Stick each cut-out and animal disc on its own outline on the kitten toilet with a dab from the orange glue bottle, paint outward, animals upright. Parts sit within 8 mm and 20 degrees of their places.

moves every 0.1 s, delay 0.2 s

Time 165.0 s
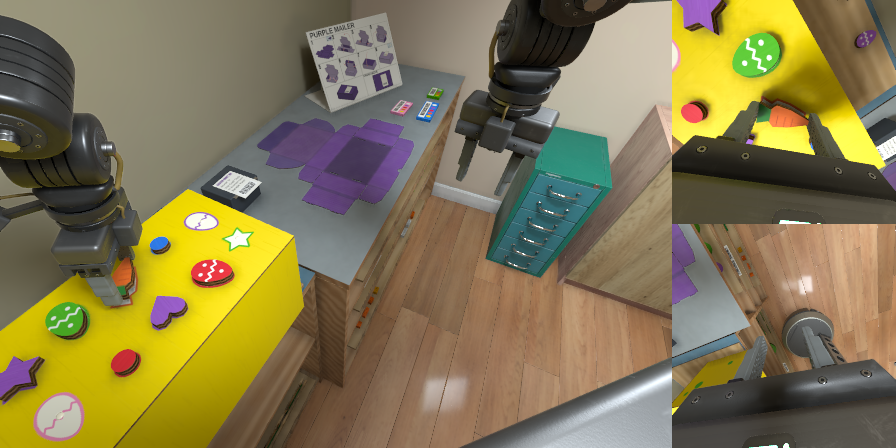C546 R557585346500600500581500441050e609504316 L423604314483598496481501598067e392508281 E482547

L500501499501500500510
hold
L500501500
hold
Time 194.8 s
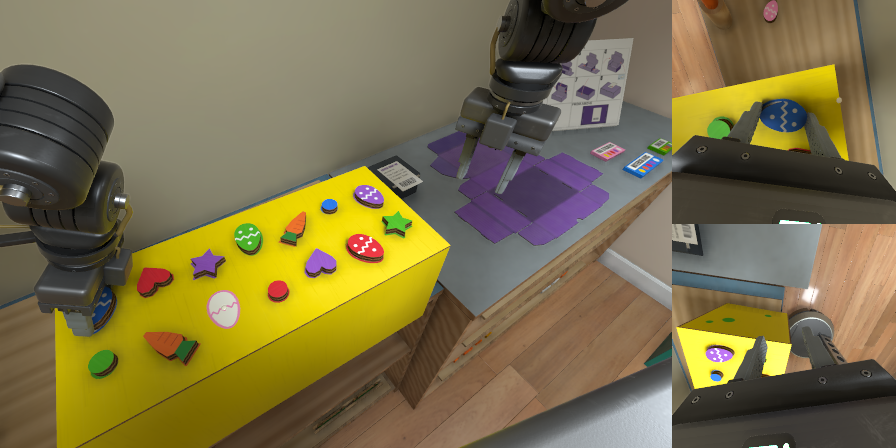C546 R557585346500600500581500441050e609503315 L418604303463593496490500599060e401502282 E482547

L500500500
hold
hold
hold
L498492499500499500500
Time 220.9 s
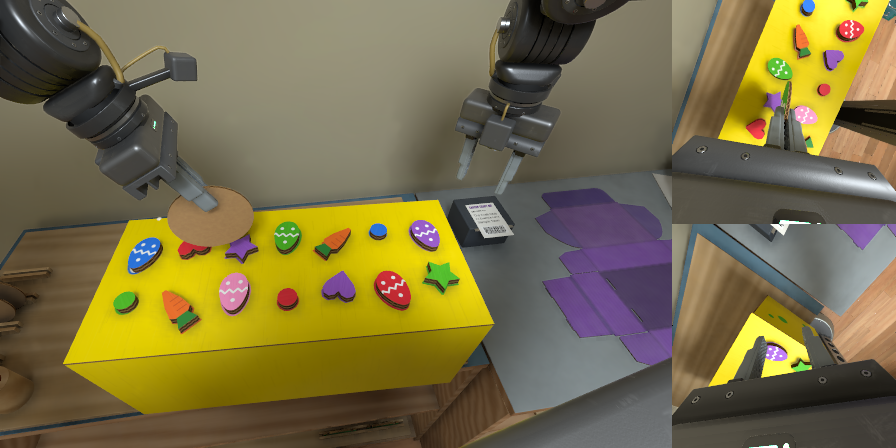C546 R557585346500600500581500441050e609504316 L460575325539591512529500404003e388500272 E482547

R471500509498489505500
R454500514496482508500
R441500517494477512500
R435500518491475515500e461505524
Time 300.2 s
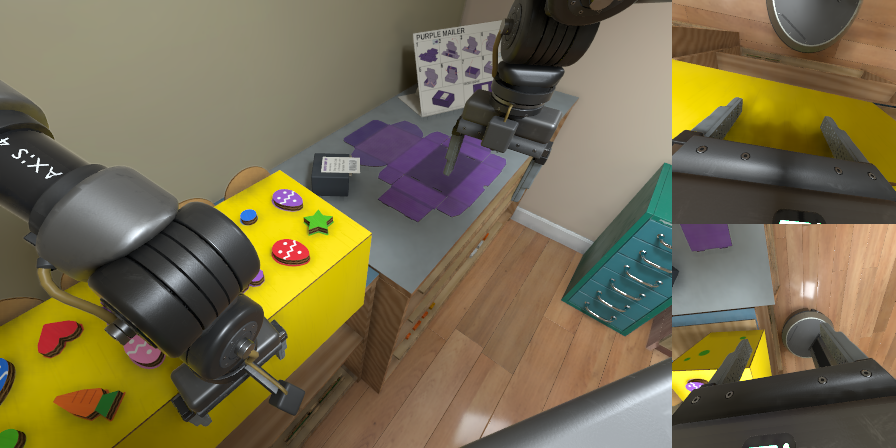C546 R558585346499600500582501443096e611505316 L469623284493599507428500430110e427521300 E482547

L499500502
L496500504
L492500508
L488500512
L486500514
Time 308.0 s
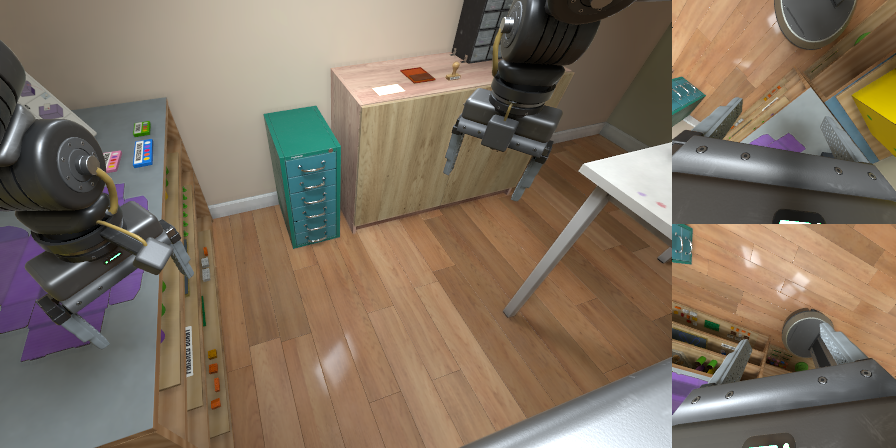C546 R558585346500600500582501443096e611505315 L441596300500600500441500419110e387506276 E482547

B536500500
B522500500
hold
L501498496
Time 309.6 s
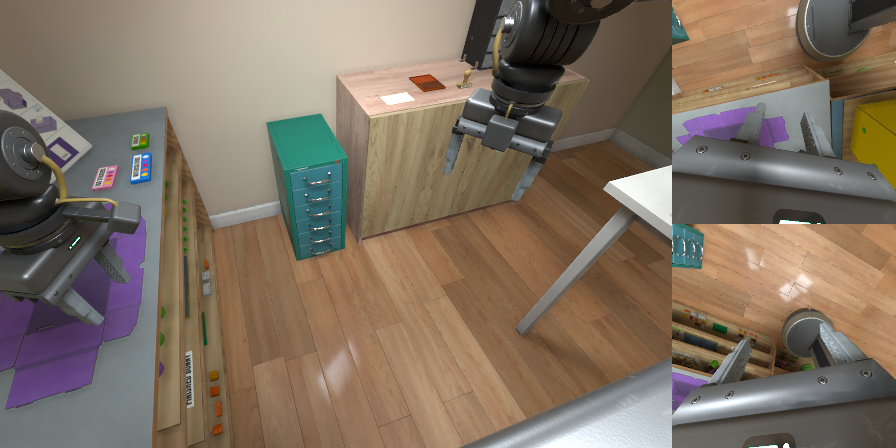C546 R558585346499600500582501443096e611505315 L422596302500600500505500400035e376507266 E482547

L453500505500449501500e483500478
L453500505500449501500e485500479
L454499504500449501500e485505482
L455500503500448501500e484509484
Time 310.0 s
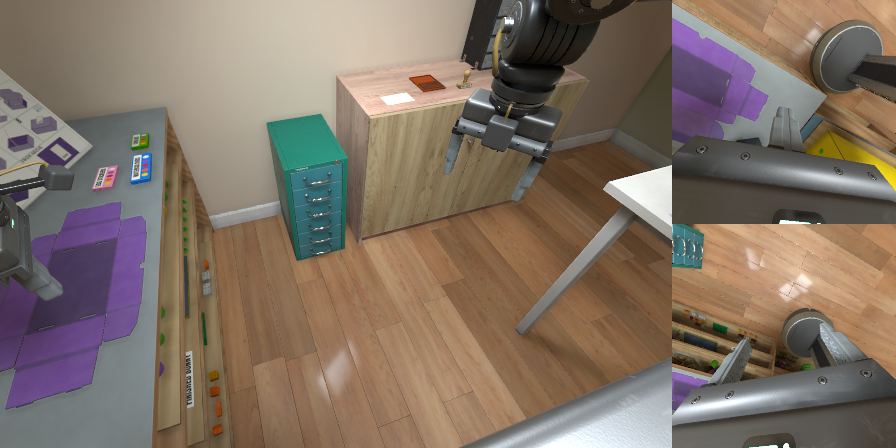C546 R558585346499600500582501443096e611505316 L403596305500600499571499429000e368509257 E482547

L456500503500448501500e486510486
L456500502500449501500e487509486
L457500501500449500500e492502486
L459500500500449500500e494500487
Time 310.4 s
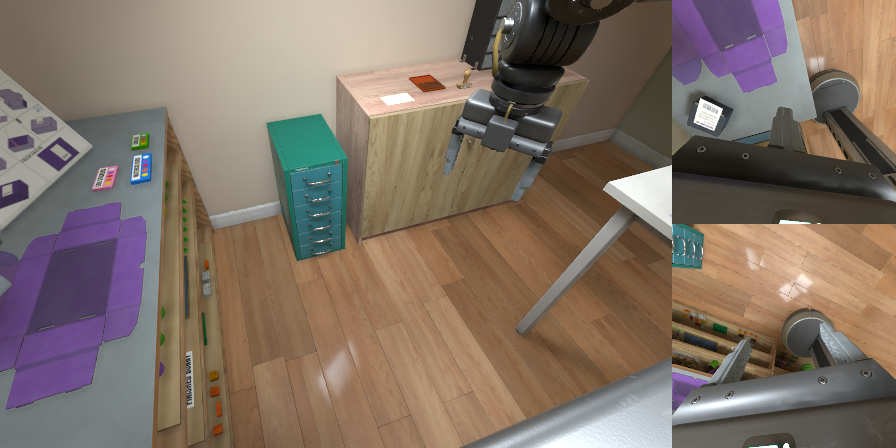C546 R558585346499600500582501443096e611505316 L385596306500600499600500496000e362513251 E482547

L460499499500449501500e493504489
L459500497500448501500e491508491
L460500496500448501500
L461501495500448501500
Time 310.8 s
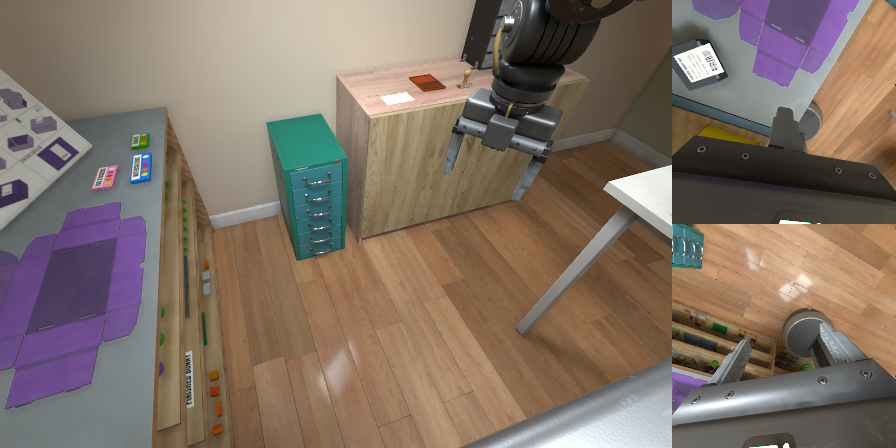C546 R558585346499600500582501443096e611505316 L368596306501600499577500564000e359514246 E482547

L463501495500449501500e497502494
L463500494500449501500e498500495
L464498493500448501500e497503495
L465499491500448500500
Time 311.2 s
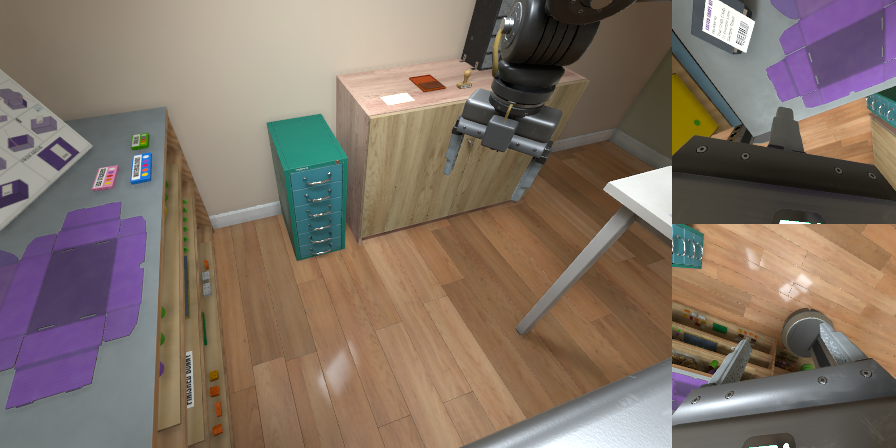C546 R558585346500600500582501443096e611505316 L352596304501600500515500599000e357516244 E482547

L465500490500448500500
L466501489499448501500e498502497
L467502488499449501500e499500498
L468503488500449501500
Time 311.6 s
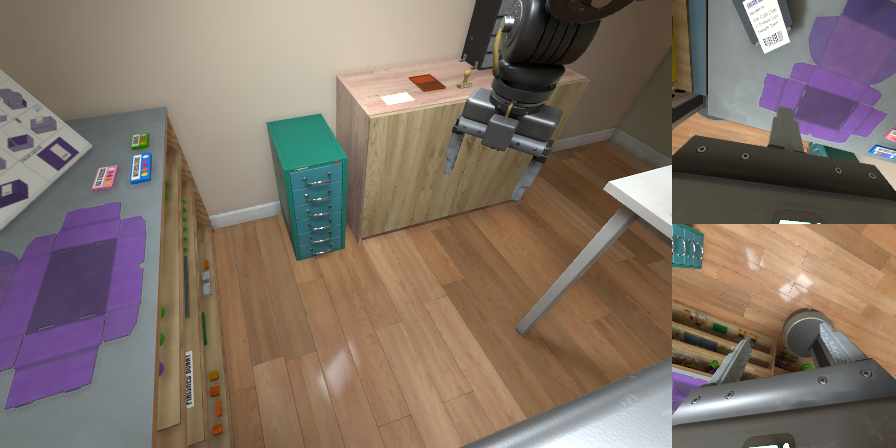C546 R558585346500600500582501443096e611505316 L338596300501600500444501583000e355519242 E482547

L469516486500448500500
L469531486500448500500
L469548485499449500500
L470557485500449501500
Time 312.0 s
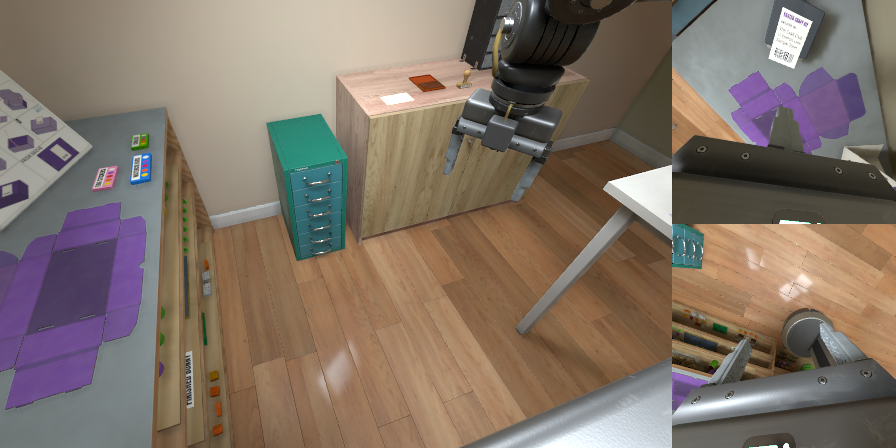C546 R558585346499600500582501443096e610505316 L324602294501600500403501524000e351525241 E482547

L470562484500448501500
L471561483500448501500
L473558484500451500500
L475554485500455501500
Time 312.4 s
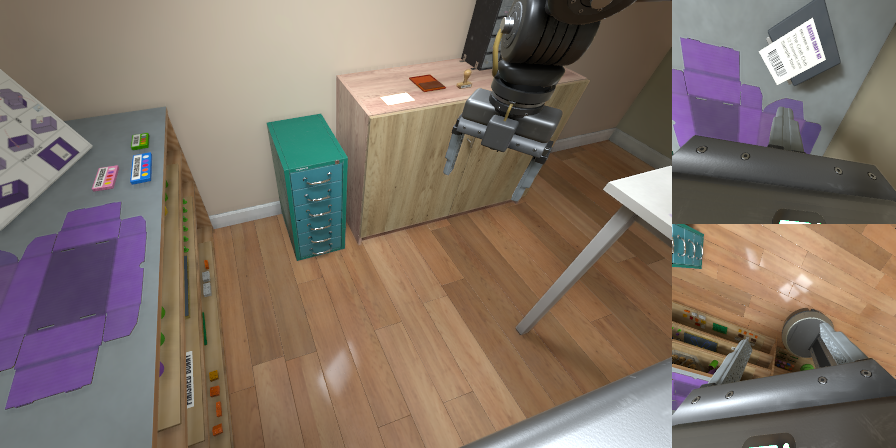C546 R558585346499600500582501443096e611505316 L313626288500600499412500453000e348542241 E482547

L482539490501467501500
L490522495501481501500
L496508498501492500500
L499502500500498500500
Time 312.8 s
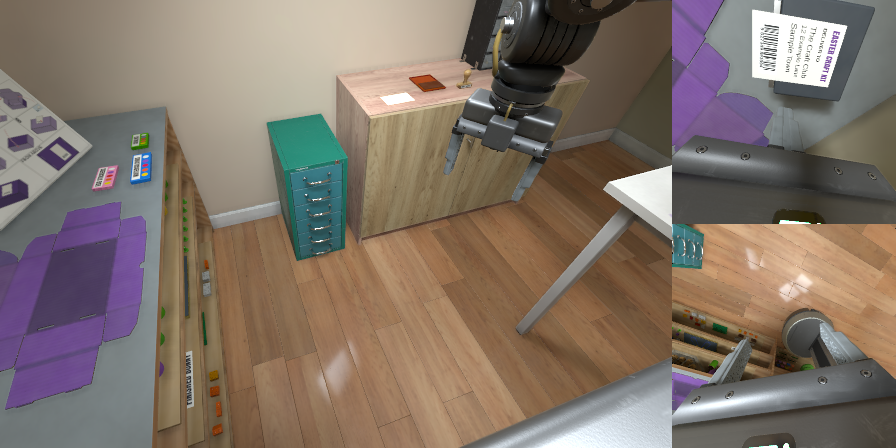C546 R558585346500600500582501443096e611505315 L305643283500600500444500417000e349554243 E482547

L500499501
hold
hold
L500503499
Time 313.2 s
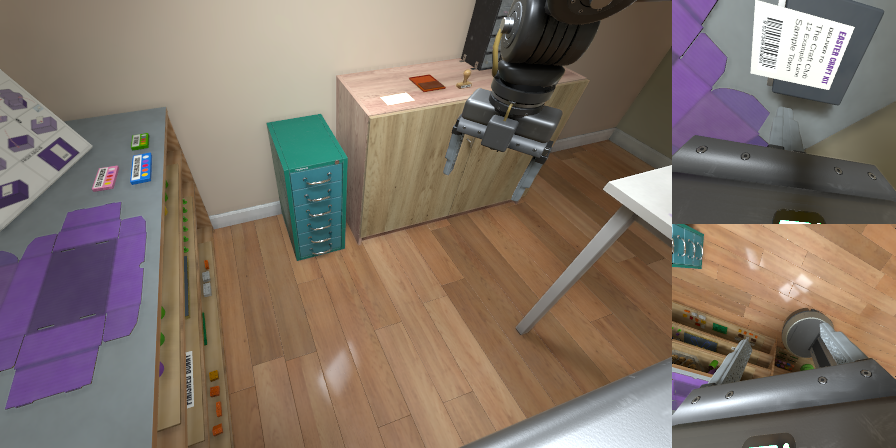C546 R558585346499600500582501443096e611505316 L304644283500600500445500416000e349555245 E482547

L500509498
L501522498
L500533499
L500535500
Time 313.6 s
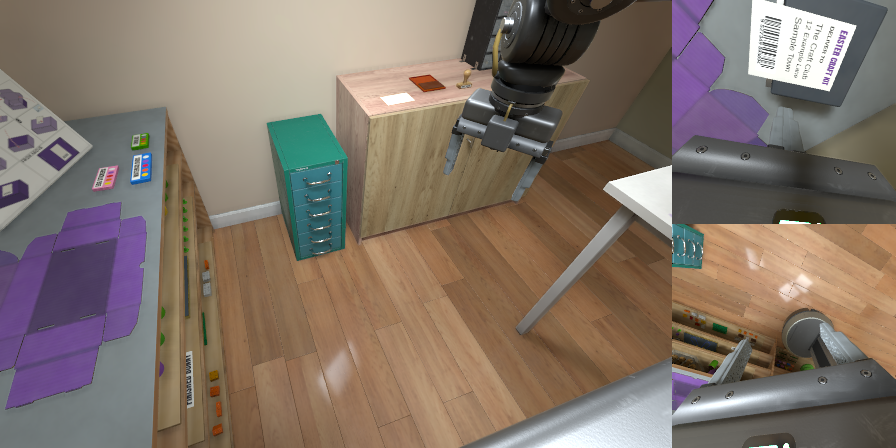C546 R558585346499600500582501443096e611505316 L304648283500600500445500416000e349558245 E482547

L500528501
L500516500
L502506499500501501500
L504500497500504501500
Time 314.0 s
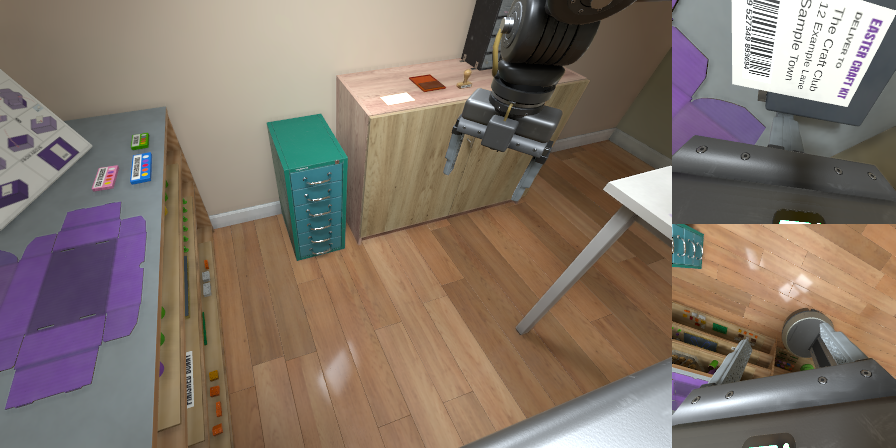C546 R558585346500600500582501443096e611505315 L305660282501600499445500416000e351566248 E482547

L506499495501506500500e492489484
L508500492501508500500
L511500489499509499500
L513500486499510500500
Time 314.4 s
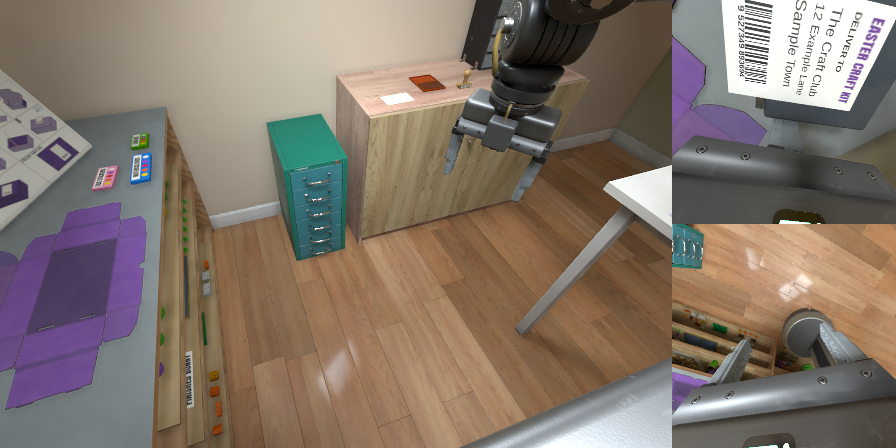C546 R558585346500600500582500443096e611505315 L306660282499600501439500421000e349563243 E482547

L514500485499510500500
L513500482499510500500
R500498497 L512500481499510499500
L511501479499510500500
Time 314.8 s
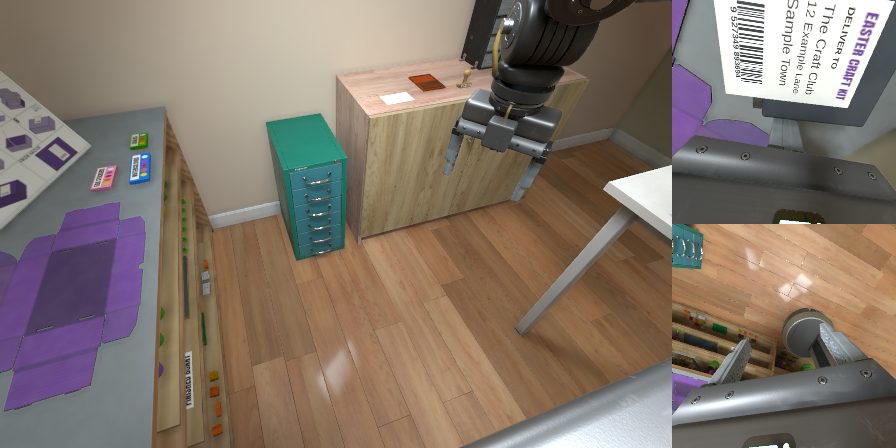C547 R558585346500600500582500443096e611505315 L310659280500600501429500429000e347560237 E482547

L511502480499510500500
L511502479499510500500
L512502479499510499500
L512502480498510500500
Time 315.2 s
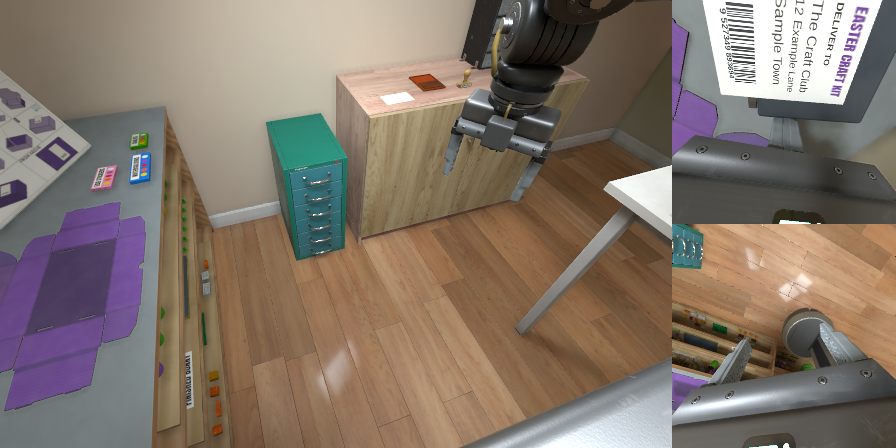C547 R557585346500600500582500443096e611505315 L314659276499600501421500439000e345559231 E482547

R502499497 L511502481498509500500
L509502483499507500500
L506502485499505499500
L504502487
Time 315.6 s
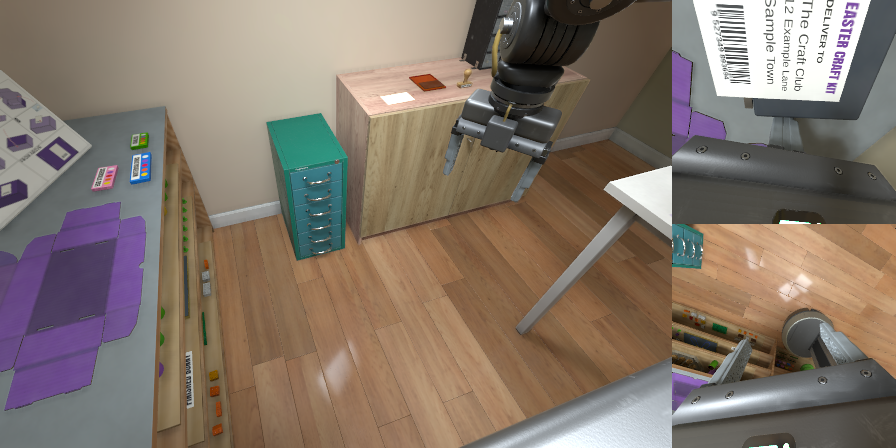C547 R558585346500600500582500443096e611505315 L317659274500600501415500448000e344558226 E482547

hold
L502502491499501500500
hold
hold
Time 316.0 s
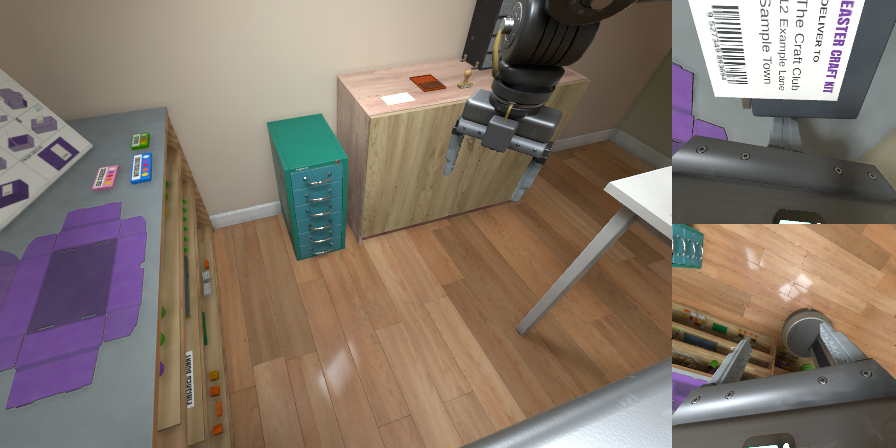C546 R558585346500600500582500443096e611505315 L318659273500600501414500450000e344558226 E482547

L499502496
L495502499
L492501502
L492497506
L495487506
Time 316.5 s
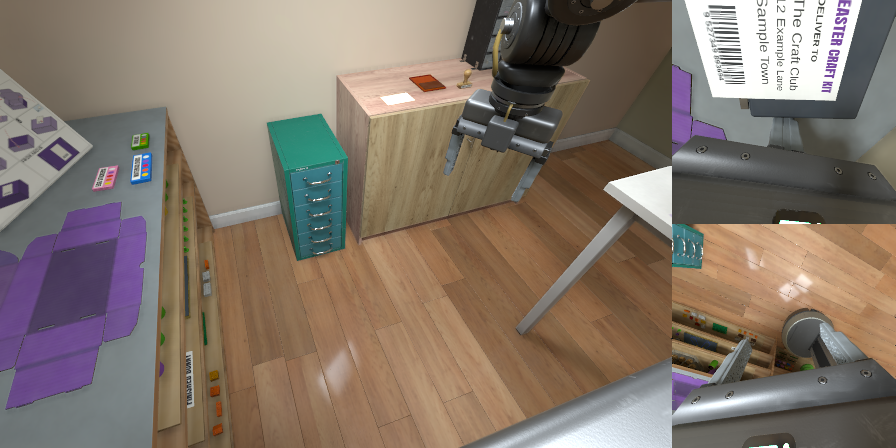C546 R558585346499600500582501443096e611505316 L316660273500600500414500450000e344558228 E482547

L498474504
R502500500 L500462500
L501458499
R500500499 L500468498
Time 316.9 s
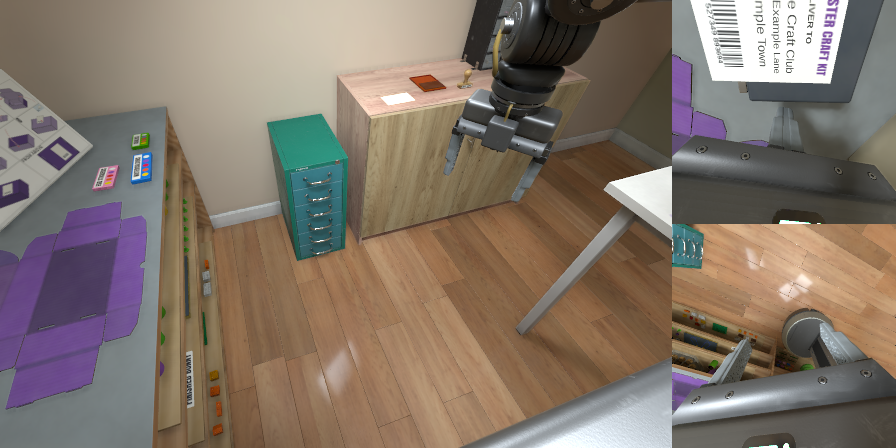C546 R558585346500600500582500443096e611505315 L315653275500600500413500450000e344554227 E482547

R499500500 L500481499e501489498
L499493500
hold
L500500500
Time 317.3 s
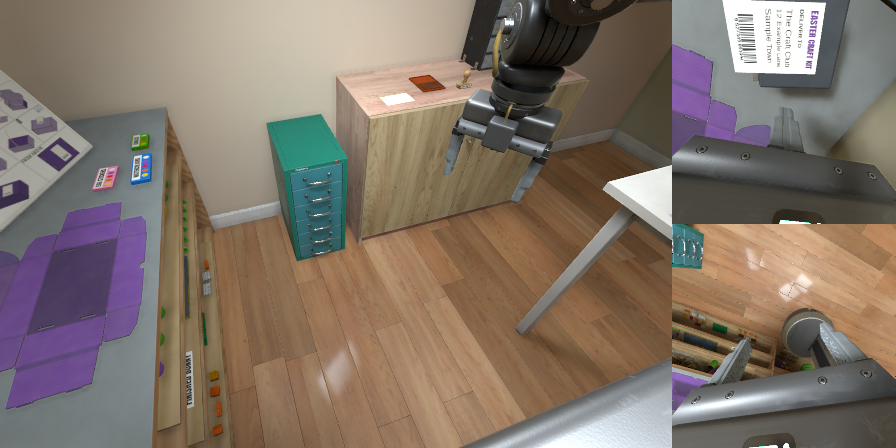C546 R558585346499600500582501443096e611505316 L315641274500600500413500450000e344549225 E482547

hold
hold
hold
L504500498500499500500
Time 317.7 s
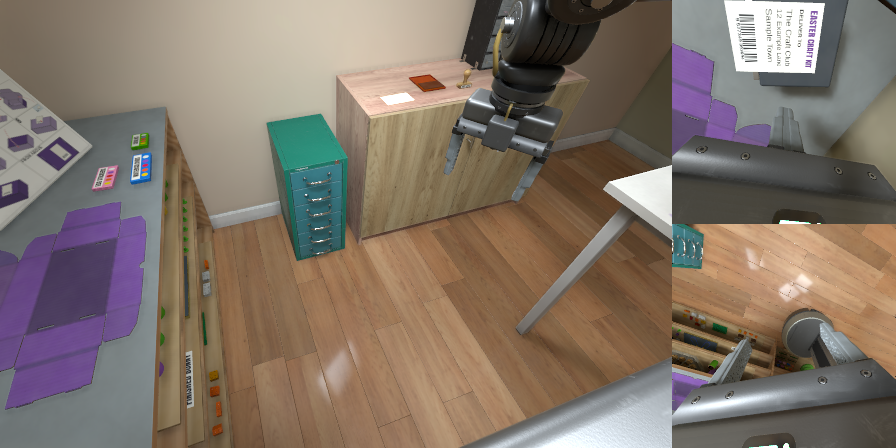C546 R558585346500600500582501443096e611505316 L315641274500600500413500450000e344549225 E482547

L512501496500498500500
L527502489500495500500
L542503483500493500500
L553504478500491500500
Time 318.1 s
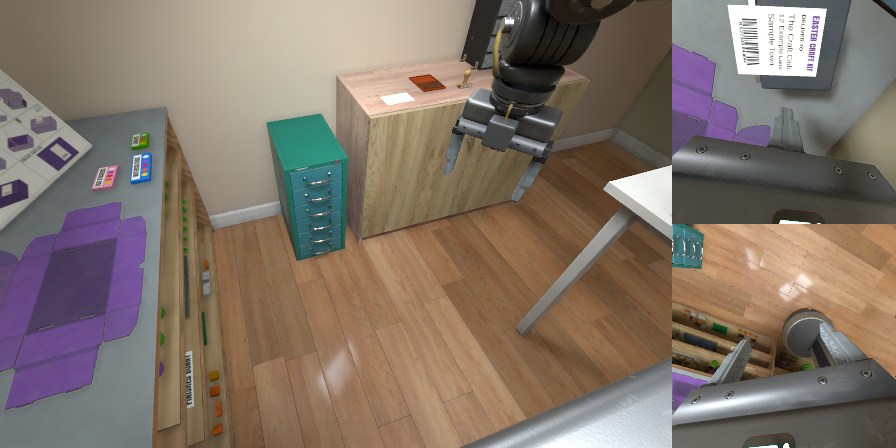C546 R558585346500600500582501443096e611505315 L318641273500600500414500448000e343550221 E482547

L557505478500491500500
L556505478500491499500
L551505480500491499500
L536503486500493499500
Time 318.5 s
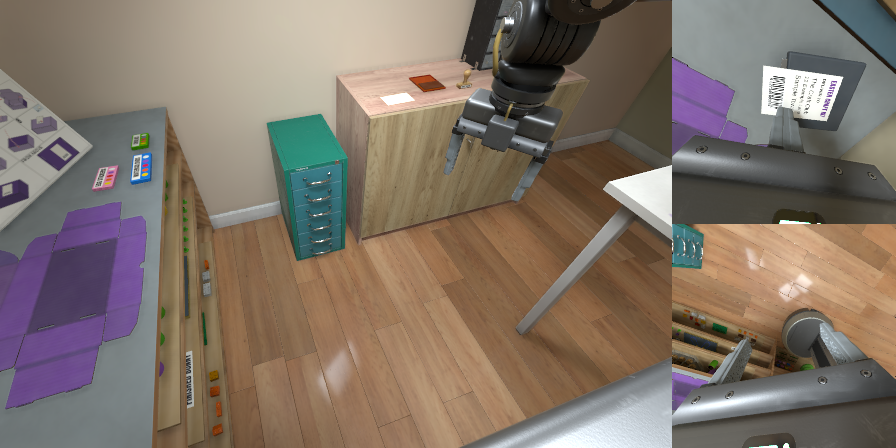C546 R558585346500600500582501443096e611505316 L339643265499600500421499438000e342552208 E482547

L520502492
L508501496
hold
hold
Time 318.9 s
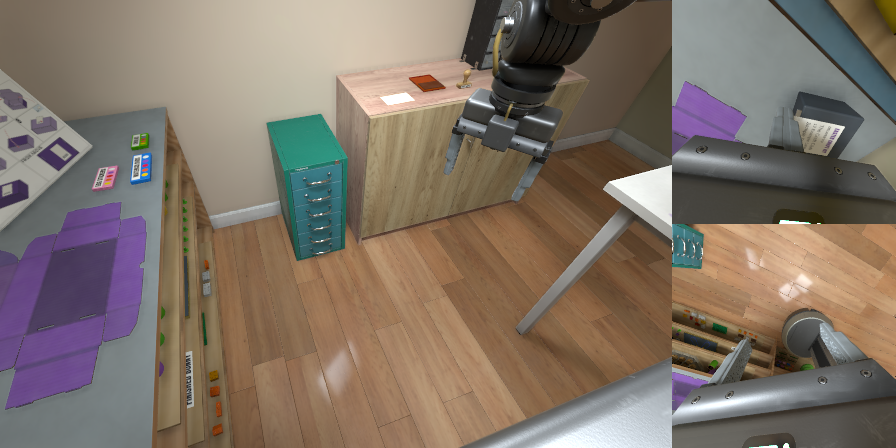C546 R558585346499600500582501443096e611505316 L351644260500600500426500432000e343553204 E482547

hold
L500506500
L500514500
L499528500e498503509
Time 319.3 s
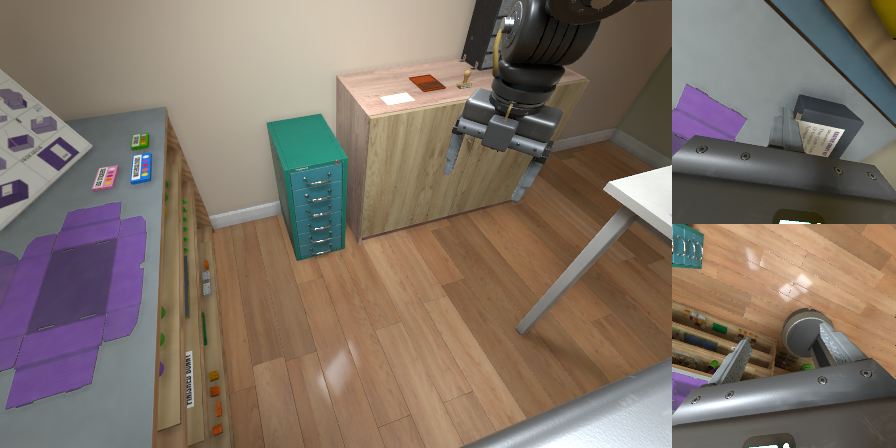C546 R558585346499600500582501443096e611505316 L352645260500600500426500432000e343553204 E482547

L498538500e500507513
L498534500e500509511
L498522499e500509506
L497509498e500504500
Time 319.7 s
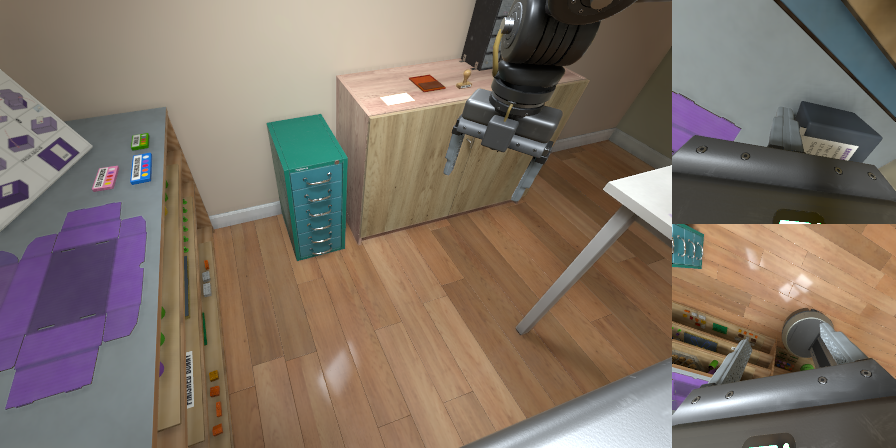C546 R558585346500600500582501443096e611505315 L351658259500600499426500433000e343556209 E482547

L496502495e501504495
L495499495e500500493
L494500493e500499494
L494500493500502500500e501501492
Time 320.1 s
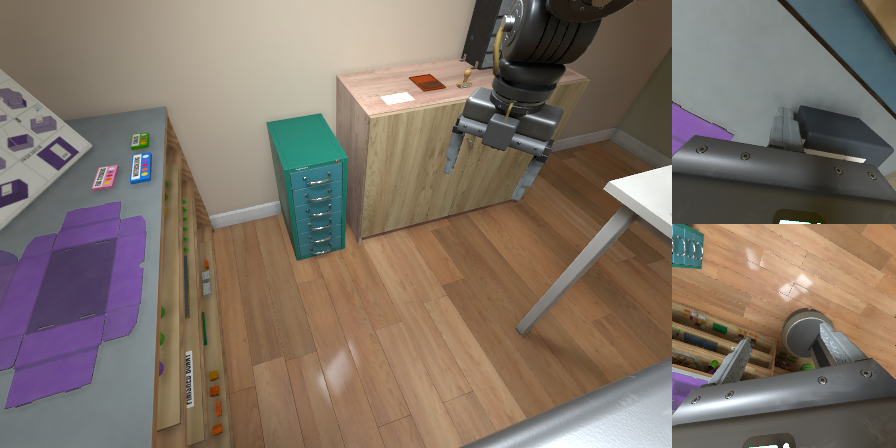C546 R558585346499600500582501443096e611505316 L350660258500600500426500432000e342557208 E482547

L492500489500505501500e501502487
L491501486500507500500e501501486
L490502484500507500500e501500486
R497499498 L489502483499507500500
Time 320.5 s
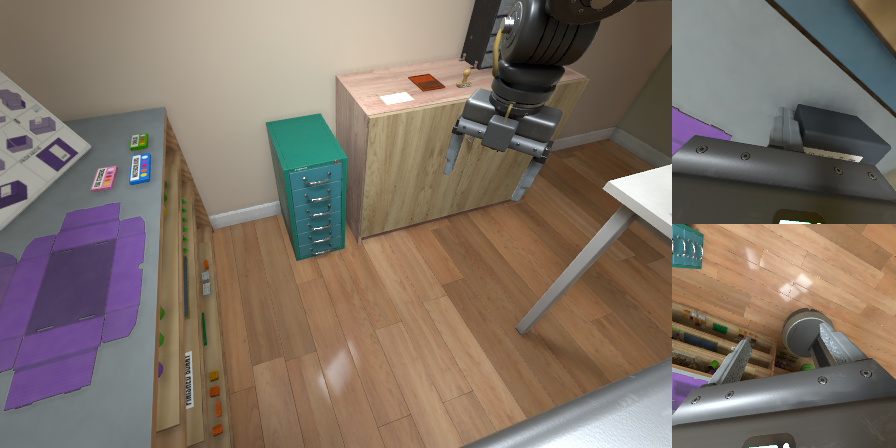C547 R558585346499600500582501443096e610505315 L348660256500600500422500438000e342558204 E482547

L488502483499508500500
L487502484500508500500
L487502485500508500500
L486502485500508500500
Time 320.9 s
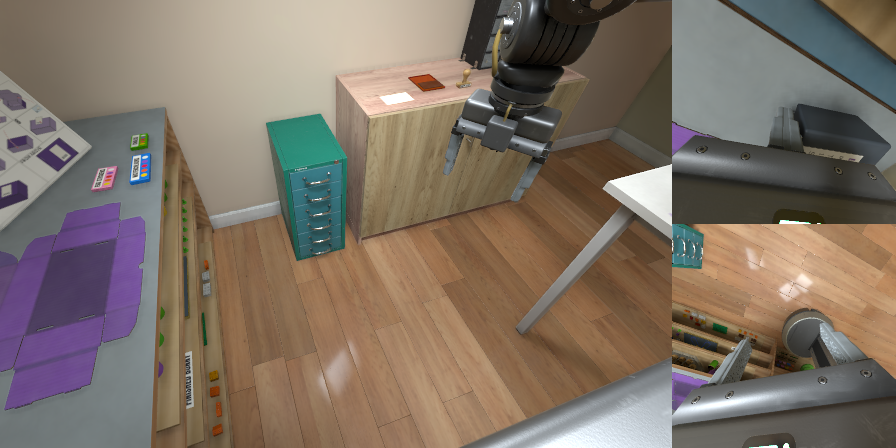C546 R557585346499600500582501443096e610505315 L346660251500600500415500447000e342558199 E482547

R498498499 L486502486500508500500
L486502487500507500500
L487502488499506500500
L488502491499505500500
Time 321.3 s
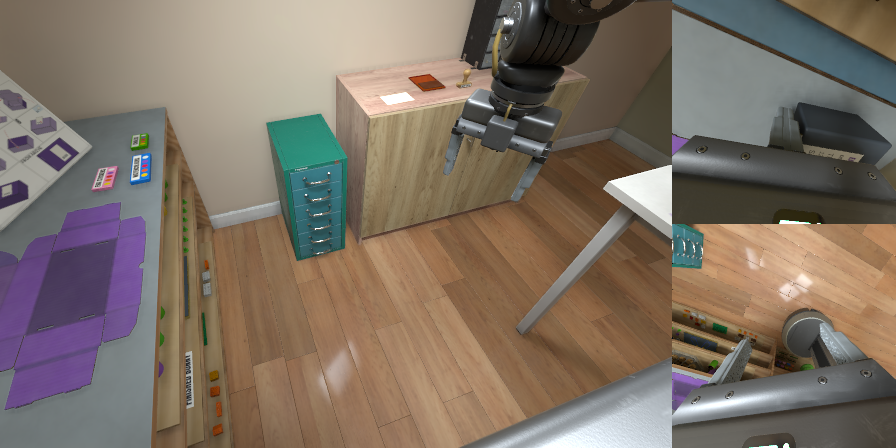C546 R557585346499600500582501443096e610505315 L343660247500600500410500457000e343558195 E482547

L490503493
L492503495500501500500
hold
L495502498
